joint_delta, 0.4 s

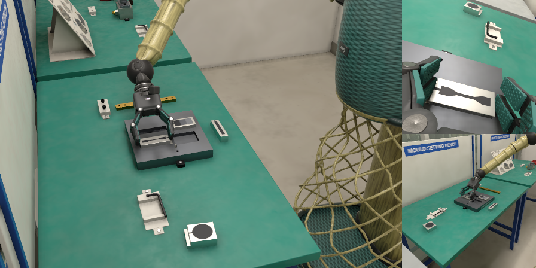R joints 102 24 48 85 6 -36 75, 805 69 57, -9 82 -56, 99 10 0, 91. Torso joints 686. Camera 873 1239 852, -15 -82 -56, -98 18 0

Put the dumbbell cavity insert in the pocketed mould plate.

R496503504501501501495510
